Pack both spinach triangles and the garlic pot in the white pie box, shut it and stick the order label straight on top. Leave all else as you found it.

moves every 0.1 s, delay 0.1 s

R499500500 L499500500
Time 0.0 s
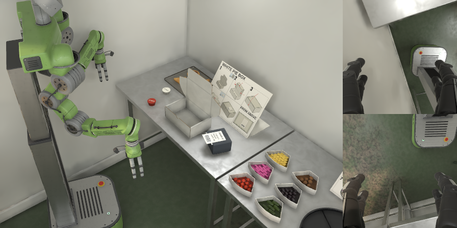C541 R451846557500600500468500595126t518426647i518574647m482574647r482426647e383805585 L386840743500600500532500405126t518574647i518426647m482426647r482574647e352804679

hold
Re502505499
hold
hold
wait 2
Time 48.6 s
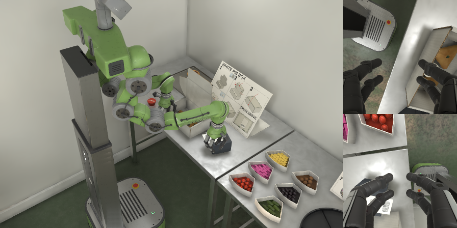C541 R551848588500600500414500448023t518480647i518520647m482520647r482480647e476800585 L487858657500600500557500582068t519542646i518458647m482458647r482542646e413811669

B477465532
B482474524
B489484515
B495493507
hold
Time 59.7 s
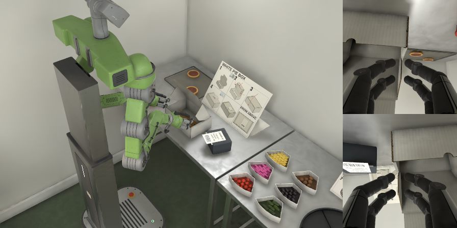C541 R519854644569552551443496582016t518484647i518516646m482516647r482484647e455817539 L486854689569552551438505578016t518516646i518484646m482484647r482516646e368814639

hold
hold
hold
hold
R500501500
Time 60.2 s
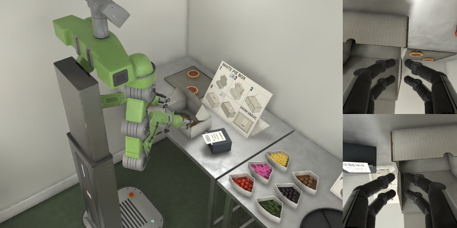C541 R519854645569552551443496582016t518484647i518516646m482516647r482484647e455817539 L486854689569552551438505578016t518516646i518484646m482484647r482516646e368814639

R500501501
hold
hold
hold
R498498499496498498500 L497497501499500505500
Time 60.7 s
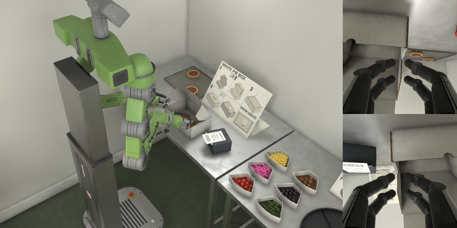C541 R519854645569552551443496582016t518484647i518516646m482516647r482484647e455817539 L486854689569552551438505578016t518516646i518484646m482484647r482516646e368814639

R496496498491496497500t500498500i500503500m500503500r500498500 L493494502497501512500t500498500i500502500m500503500r500498500
R494493497484494495500t500497500r500497500 L489490504495501519500t500496500i500504500m500505500r500495500
R493491496479492494500 L487487507493502525500t500496500i500504500m500505500
R492490496476490493500 L489483514491504528500t500496500i500504500m500506500r500495500
R492488496474488492500 L493479524489507528500t500496500i500504500m500506500r500495500
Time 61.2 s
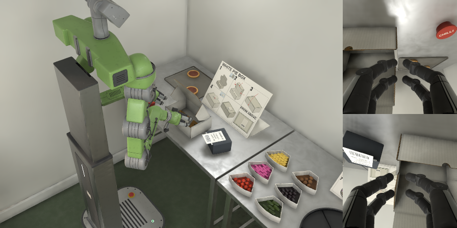C541 R516851643568559544435521573021t518481647i518519647m482519647r482481647e457817541 L480850691551574544441493580008t518512646i518488646m482488647r482512646e375815638

R492483497473486493500 L503476537487508523500t500496500i500504500m500506500r500495500
R493478498473484493500 L513474549487509516500t500496500i500505500m500505499r500495500
R496471499474482494500 L523474554488510510500t500496500i500505500r500495500
R497465500475480495500 L530478553490510507500t500499500i500501499r500498499
R498458503476480495500 L541485545492511507500t500496498i500507497m500509496r500492496
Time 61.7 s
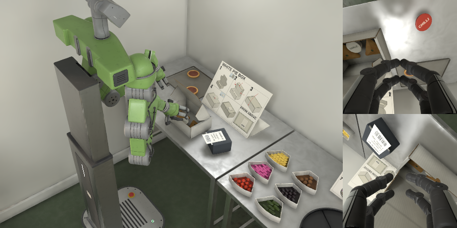C541 R513840642565568533424556534022t518481647i518519647m482519647r482481647e460818547 L486839712530593519458495590000t518507647i518493647m482494647r482507647e410816653

R500455505476481495500 L550493534494512508500t500491496i500514494m500516493r500485493
R503453511476481496500 L556501520497513508500t500491496i500514494
R505453517477480496500 L559508508499513508500t500497499i500504498m500506498r500494498
R507460524484477494500 L560514494500512507500t500498499r500495498
R508469529492475494500 L558518483501511506500t500498499i500503499
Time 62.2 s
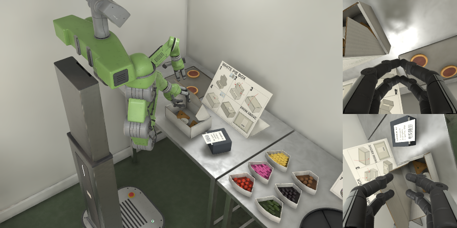C541 R513817648560576526427565480022t518481647i518519647m482519647r482481647e463814567 L513839725518598505479499598000t518506646i518494646m482495647r482507647e440802676

R509481527497477495500 L551521469501509505500i500504498m500505497r500495497
R510491523500483495500 L544522460502507504500
R510502516501490497500 L537524454502506502500i500504498
R510510510t500501500i500499500m500498500r500502500 L532525453502505501500r500495498
R509517507m500499500r500501500 L525526459502503501500
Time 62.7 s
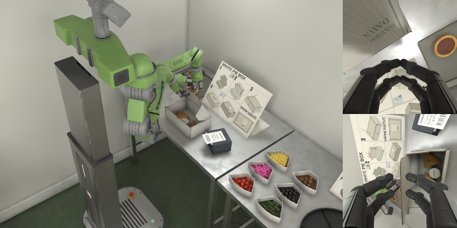C541 R519812661555573540441568457022t518481647i518519647m482519647r482481647e465813577 L537850708510599504494496600000t518506646i518494646m482494646r482507646e459793674

R510521508t500503500i500497500m500496500r500503500 L520525468502502501500r500496498
R511527509t500505500i500495500m500494500r500506500 L512524481501502500500t500498499
R513530510t500505500i500495500 L505520492
R512530510t500505500i500495500m500494500r500506500 L501512498m500504498
R511526509501500498500t500505500i500495500m500494500r500506500 L499504499
